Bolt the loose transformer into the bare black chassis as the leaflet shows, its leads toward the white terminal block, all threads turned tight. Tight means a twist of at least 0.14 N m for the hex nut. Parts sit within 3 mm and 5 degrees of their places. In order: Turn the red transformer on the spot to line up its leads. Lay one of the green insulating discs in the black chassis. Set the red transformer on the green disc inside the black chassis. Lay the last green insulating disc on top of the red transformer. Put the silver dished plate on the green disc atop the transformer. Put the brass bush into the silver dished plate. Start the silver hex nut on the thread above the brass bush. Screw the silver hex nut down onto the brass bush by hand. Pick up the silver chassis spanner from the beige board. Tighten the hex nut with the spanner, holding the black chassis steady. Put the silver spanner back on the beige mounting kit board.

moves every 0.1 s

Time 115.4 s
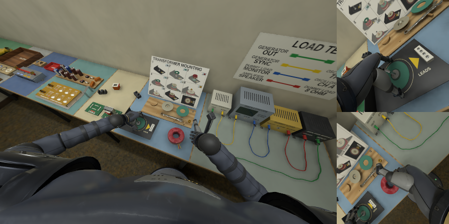C557 R524642311436559549571569511030t586561587i521606624m504606625r487607622l471603603e588625231 L446677342501600501458501409096t515512623i523398626m507393625r490458560l478460554e381597269 E510557

Lr500500504l500500503
Lr500500502l500500502
Lr500500502
Lr500500502
Lr500500502l501500501
Lr500501501
Lr500501501
Ll500501501
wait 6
L500498500
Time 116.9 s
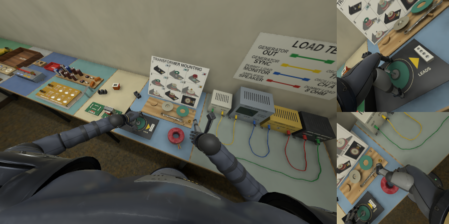C557 R524642311436559549571569511030t586561587i521606624m504606625r487607622l471603603e588625231 L446677342501600501458501409096t515512623i523398626m507393625r490460566l479461560e381597269 E510557

L500489500
L500478500
L500468500
L500462500
L500460500
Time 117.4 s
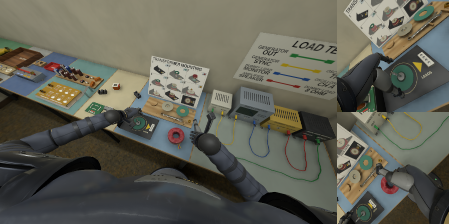C557 R524642311436559549571569511030t586561587i521606624m504606625r487607622l471603603e588625231 L446664342501600501458502409096t515512623i523398626m507393625r490460566l479461560e377590270 E510557

L500463500
L500471500
L500479500
L500489500
hold
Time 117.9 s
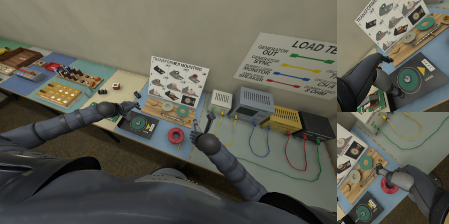C557 R524642311436559549571569511030t586561587i521606624m504606625r487607622l471603603e588625231 L446650342501600501458502409096t515512623i523398626m507393625r490460566l479461560e374583271 E510557

hold
L500500500
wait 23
Lm499500500r500500501
Li499496499r500502511l501501504
Li498496499m498500500r498488541l501499526
Lr497454554l497476546
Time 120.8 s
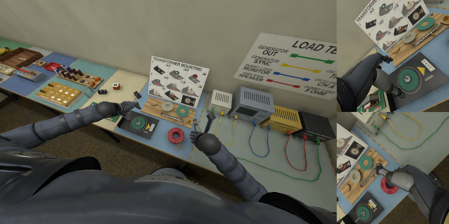C557 R524642311436559549571569511030t586561587i521606624m504606625r487607622l471603603e588625231 L446650342501600501458501409096t515512623i522395624m505393625r489459593l480464575e374583271 E510557

Lm498500500r496436542l492441540
Lr499445516l492438517
Lr501475501l496462499
Lr501489498l501488495
Ll500493496
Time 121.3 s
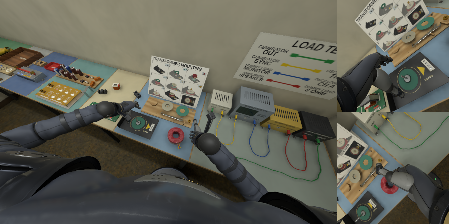C557 R524642311436559549571569511030t586561587i521606624m504606625r487607622l471603603e588625231 L446650342501600501458501409096t515512623i521396625m504393625r488395622l473402606e374583271 E510557

Ll500493496
Lt504496501l499494497
Lt516486501
Lt516474503
Lt513471502
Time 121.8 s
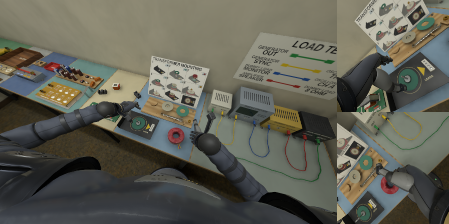C557 R524642311436559549571569511030t586561587i521606624m504606625r487607622l471603603e588625231 L446650342501600501458501409085t530494626i521396625m504393625r488393622l472396602e374583271 E510557

Lt509470499
Lt508470495
Lt507471493
Lt505478493
Lt504487495
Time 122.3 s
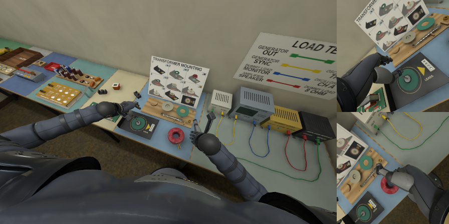C557 R524642311436559549571569511030t586561587i521606624m504606625r487607622l471603603e588625231 L446650342501600501458501409043t541453619i521396625m504393625r488393622l472396602e374583271 E510557

Lt504494497
hold
Lt503499499
Lt503500499
Lt507500498
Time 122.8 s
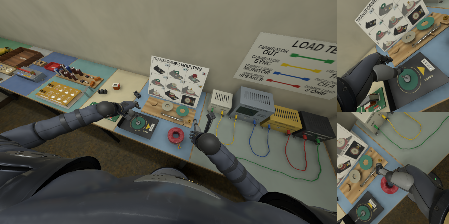C557 R524642311436559549571569511030t586561587i521606624m504606625r487607622l471603603e588625231 L446650342501600501458501409039t546449617i521396625m504393625r488393622l473396602e374583271 E510557

R500501500 L504499498499498498500t518498492
R499502500 L509498496497494496500t520499492
R499503500 L515498495495490494500t520500491
R499503500 L518497494493487493500t519499488
R499503500500501500500 L520497492492486492500t518498487
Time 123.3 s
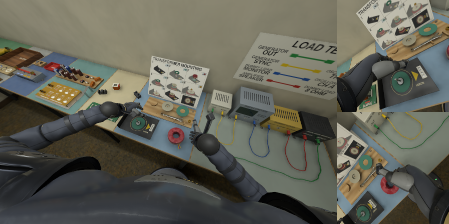C557 R523643311436559550571569511030t586561587i521606624m504606625r487607622l471603603e588625231 L453649339511599493473497404038t575448603i521396625m504393625r488393622l471397603e376587271 E510558

R499504500 L520497492492486492500t514497488
R499504500 L519497492493487492500t507497493
R499504500 L519497492493487492500
R498505500500501500500 L520497491492486492500t501498498
R498506500 L520497491492486492500t500497498
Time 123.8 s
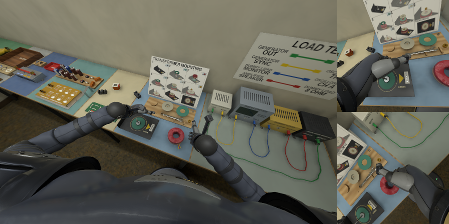C557 R523645311437559550572569510030t586561587i521606624m504606625r487607622l471603603e587626230 L463647335527595485495486401034t586444593i521396625m504393625r488393622l471397603e382597271 E510557

R498505500 L520498492492486492500t501497497
R499505501 L520498491493487492500t501497496e513514501
R499506501500501500500 L519498491493487493500t501497496e513514500
R498506500 L519497492492486493500t500497497
R498506500500501500500 L520498491492486492500
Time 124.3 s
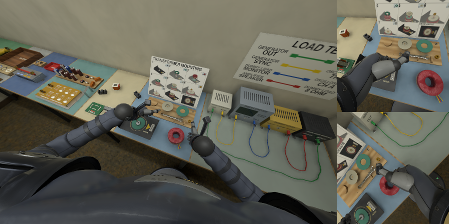C557 R521649311437559551572569509030t586561587i521606624m504606625r487607622l471603603e586626229 L476645330547587482520470407029t587439588i521396625m504393625r488393622l471397603e390606271 E510557

R498505500 L520498491493487492500t499498499
R498505500 L519497491493487492500
R499505500500501500500 L519497491493486492500t499499500
R499505500 L520498491492486492500t499499500
R498504500 L520498491492486492500t499499500
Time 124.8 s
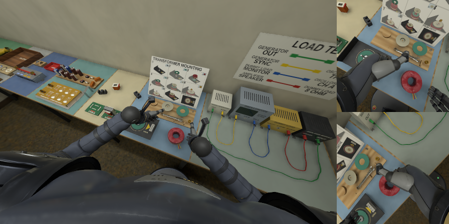C557 R521652311438559552572569508030t586561587i521606624m504606625r487607622l471603603e584627228 L487644325564575485537453420027t585437587i521396625m504393625r488393622l471397603e400615268 E510557

R499504500 L520498490493486492500t499499500
R499504500 L520498490493487492500t499500500
R499503500500501500500 L520498490493487492500t500501500
R499503500 L520499490492486492500
R499503500e493502494 L519508491493487492500e519511486
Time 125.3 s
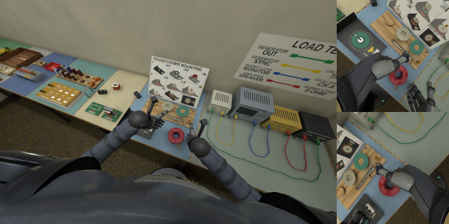C557 R520654311438559552572569507030t586561587i521606624m504606625r487607622l471603603e584627228 L499643320577563494547436439028t585437587i521396625m504393625r488393622l471397603e412623262 E510558

Re490503491 L517521492494489493500e514509482
R499501500 L511527494496492496500t500501500e509506482
R499501500 L505526497498496498500
L501518499
R500501501
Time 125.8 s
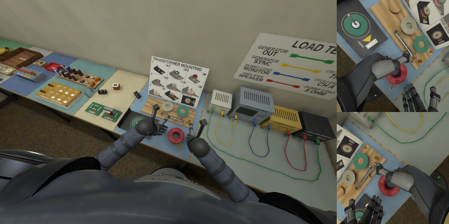C557 R520654312438559553572569507030t586561587i521606624m504606625r487607622l471603603e581628225 L503654318581558498548431447028t585438587i521396625m504393625r488393622l471397603e416626254 E510557

L500501500
hold
hold
R500507499 L500507500
R499518500500501501500 L501517500
R499523500 L501523500
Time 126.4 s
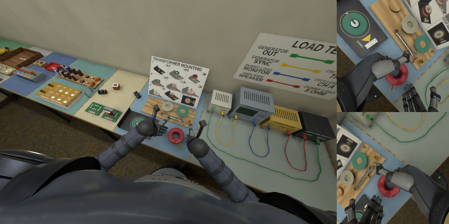C557 R520658312438558553572570507030t586561587i521606624m504606625r487607622l471603603e581628224 L503658318581558498548431446029t585438587i521396625m504393625r488393622l471397603e416626253 E510557

R500522500 L500522500
R500514500 L500515500
R500506500 L500506500
R500501499
hold
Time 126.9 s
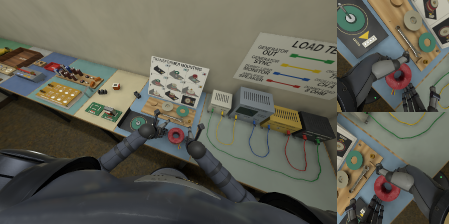C557 R519664312438558553571570507030t586561587i521606624m504606625r487607622l471603603e580628222 L503664318581558498548431446029t585438587i521396625m504393625r488393622l471397603e416626252 E510557

hold
R500500500
R498500501 L501500499
R493500503 L506500498
R488500505 L512499496
R486500506e490504510 L516499494e510504502
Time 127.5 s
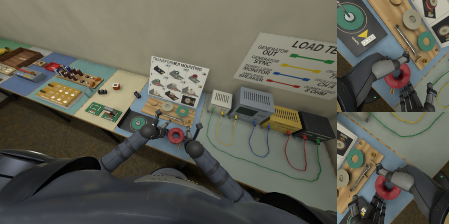C557 R517664313439558553572570506031t586561587i521607624m504608625r487607622l471603603e578628224 L506664317581559498549431446029t585438587i521395624m504392625r488393622l471397603e418627251 E510557

R482499507e488504511 L518500493e512504501
R478499508m500494501e484504511 L522500491i500502501m501505502
R474500510m500493502 L527501490m501507502
R471501512 L530502489
R470497512m500487505 L531498488i499509504
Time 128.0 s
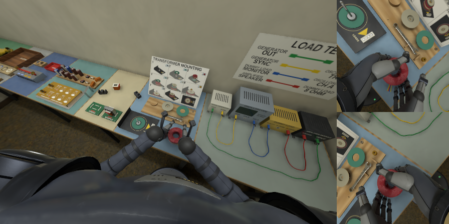C557 R513664316444564553576564503044t586561587i522619618m504622619r487617617l471603603e571630230 L510664317577564503555436446043t585438587i522383619m503379620r487383618l471397603e425629252 E510557

R472486511 L529488490
R475472510e494501509 L525474491
R476457509505495510500 L521459492497504490500
R474450507506494509500 L517452490498502490500e508500509
R467451508505490509500 L509454492498499490500
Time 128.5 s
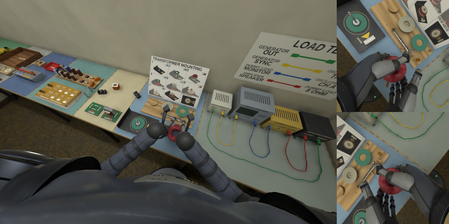C558 R510652315444565552577564502051t586561587i522625614m502630617r484622615l471603603e566631233 L511651315576565504557436448050t585438587i522376615m503370617r485376614l471397603e428629253 E510557

R458458512505487509500 L500461497498496491500
R450470516505484508500e481497530 L492473503498493491500
R444480516504481508500 L487484506499491491500
R443487515503480509500 L486491507499490491500m501524509
R443489513503480509500 L486494508500489490500e492499488
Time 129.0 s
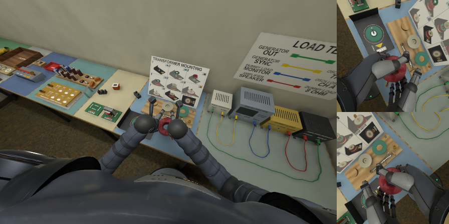C558 R494641321434565538574565518052t586561587i522626614m502630617r484623615l471603603e559629247 L496640321574565520567436462051t585438587i522376615m503369616r485375614l471397603e425629252 E510557

R443490512503480509500e486492530 L486495508500489490500e492498489
R442490512503480509500e493487538 L485494510500489491500e495499490
R442490511502479509500e496483542 L485494512501489491500e497499490
R442490509502479509500e495480542 L485495514502488491500e498499492
R442490507501480509500e492477541 L485495515502488491500
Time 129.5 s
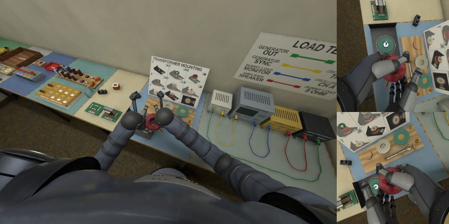C558 R477641328426565519566565537052t586561587i522626614m502630617r484623615l471603603e557621268 L478639328566564538574436479051t585438587i522375615m503369616r485375614l471397603e419627248 E510557

R442489506501480509500e489475539 L485494516503489491500
R442489505500480509500e485473537 L484494517503489492500
R442489503500480509500e482471535 L484494518503489492500
R443489502499480509500e479469531 L483493519504489492500
R446488500499481509500e477469526 L485493518505489492500
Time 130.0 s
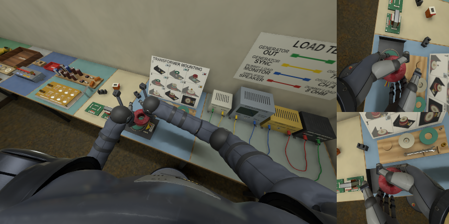C558 R456640337424564496552565555052t586561587i522626614m502630617r484623615l471603603e551605289 L457639337552564556576436503051t585438587i522376615m503369616r485375614l471397603e417626248 E510558

R452488496499484509500e478474519 L492494516505492493500
R461489492499488509500e482482512 L500494513505496493500
R470489488 L509494510505500493500
R476489485498494508500
L517494506
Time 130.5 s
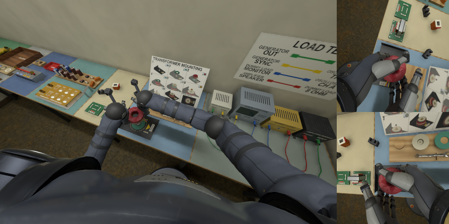C558 R449640340424564486545566561052t586561587i522625614m502630617r484623615l471603603e547596296 L449639341545564562575435512051t585438587i522376615m503369616r485375614l471397603e417626248 E510557

R478490483
hold
R477494483 L516498506
R477505481498493509500e496499500 L516509505506501494500
R477516479498492509500e497495503 L516520503506500494500
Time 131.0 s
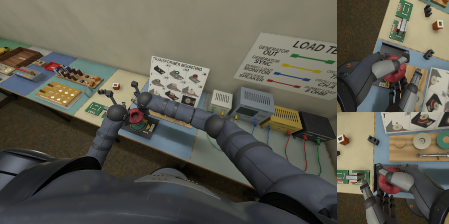C558 R448644340424564485543566562052t586561587i522625614m502630617r484623615l471603603e547596296 L449643341543564564575436514051t585438587i522376615m503369616r485375614l471397603e417626247 E510557

R478521480498492508500e494499500 L517525504505500493500
R478521481e489507494 L516525505
R477518482e488510490 L516521506
R477513482 L516516507506503494500
R478507483 L516510508
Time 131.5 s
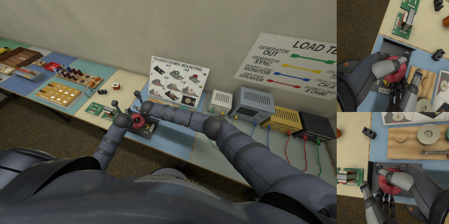C558 R448658339425564483542566563051t586561587i522625614m502630617r484623615l471603603e546597295 L449657340542564564575435515051t585438587i522376615m503369616r485375614l471397603e419626240 E510557

R479503484 L517506509
R479503485 L519504510
R479503485 L519504510
R478502485 L518504510
L518503511
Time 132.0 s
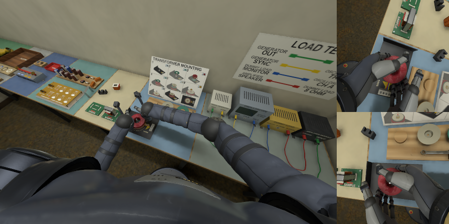C557 R448661341426565484542564565048t586561587i525622616m503627618r485620616l471603603e543598296 L448660341541565565576437515049t585438587i525377616m504372617r486377615l471397603e419627241 E510558

hold
hold
R484500489 L512502507
R490500494 L506502502
R495500498 L501502499
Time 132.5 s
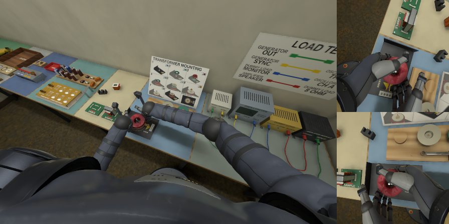C557 R450661341425564483541565564043t586561587i524617619m502621620r485615619l471603603e545598295 L447660340542564565575436514043t585438587i525383619m504377620r486383618l471397603e418626239 E510557

R500500500 L497501496e486493484
R504499502 L494500494
R507499504i497493503 L491500492m499511503
R510498505m501493502r501499501 L490499491m499507502r501501500
R511497506m501497501r500499500 L490496491m500504501r500501500
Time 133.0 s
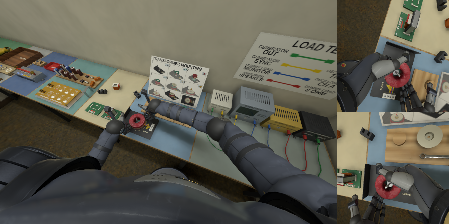C557 R453660343422559479535569563032t586561587i521607624m504609625r487607622l471603603e549599295 L442660336547559566572431511030t585438587i521394624m504392625r487392622l471397603e413623231 E510557

R509488506m500498500e510493506 L491485493
R507477504 L494473496
R509467502 L503465500501504502500e490496508
R514462499e524483511 L512463503502508504500e490499516
R525468493500501500500e534486508 L525478508504511506500e497503521
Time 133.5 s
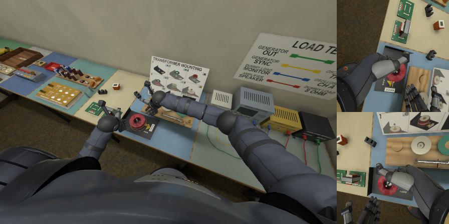C557 R460645345421558480535569563030t586561587i521606624m504607625r487607621l471603603e558593299 L443645335550559564575434503029t585438587i521394624m504393625r487393621l471397603e408621233 E510557

R534478486500502500500e542494500 L534496513505514508500e504506522
R539486482499503501500e544499493 L538504515505515509500e508507523
R540490480499503501500e544500489 L538506515505515509500e510507524
R540493479500503500500e543500486 L538506515505515509500e511506524
R539493478500502500500e542499484 L537506515505515509500e512506524
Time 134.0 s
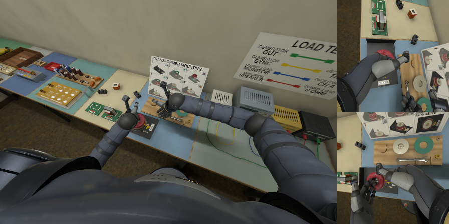C557 R481638335420558485539569561030t586561587i521606624m504607625r487607621l471603603e581592296 L464647343556563554582448475029t585438587i521394624m504393625r487393621l471397603e412624246 E510557

R539493478500502500500e541498482 L537506515505515509500e513505524
R540493479499503500500e540496480 L538506515505515508500e513504524
R540493480499503500500e539494478 L538506515505515508500e514503524
R540493479500503500500e538493476 L538506515505515509500e515503525
R540493479500503500500 L538506515505515509500
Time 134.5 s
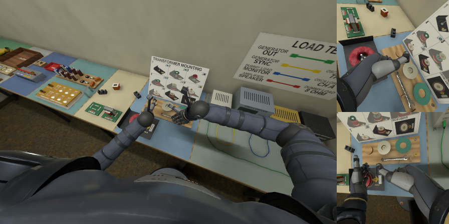C557 R503634323419558489542569559030t586561587i521606624m504607625r487607621l471603603e603589284 L485651351559568544578466448029t585438587i521394624m504393625r487393621l471397603e419626259 E510557

R540493479500503500500 L538506515505515509500
R539493479499503500500 L538506515505515509500
R539493479499502500500 L538506515504515508500
R539492479500502500500e533481465 L537505515504515508500e517496526
R540493479500503500500e532478463 L537505515505515509500e517495527
